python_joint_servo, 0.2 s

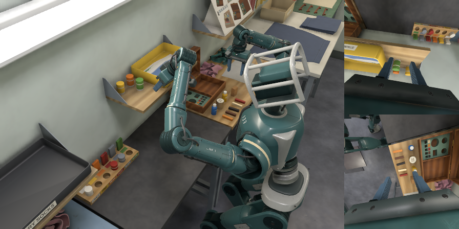R joints 134 69 -94 117 -57 116 -35, 311 -304 1082, 0 -1 -100, 100 -1 0, 58. L joints 131 40 -80 96 98 -101 52, 456 166 1217, 57 -6 -82, 12 99 1, 44. Torso joints 286. Base. Camera -134 1045 1958, 40 -65 -65, -85 -52 0
right.servo_j([2.347, 1.202, -1.635, 2.036, -0.993, 2.018, -0.608])
right.gripper.move(0.058)
left.servo_j([2.286, 0.693, -1.389, 1.670, 1.717, -1.762, 0.901])
left.gripper.move(0.044)
torso.move(0.286)
base.move(0.000, 0.000, 0.000)

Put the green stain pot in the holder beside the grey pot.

right.servo_j([2.346, 1.203, -1.635, 2.036, -0.994, 2.016, -0.608])
left.servo_j([2.247, 0.599, -1.415, 1.498, 1.655, -1.711, 0.808])
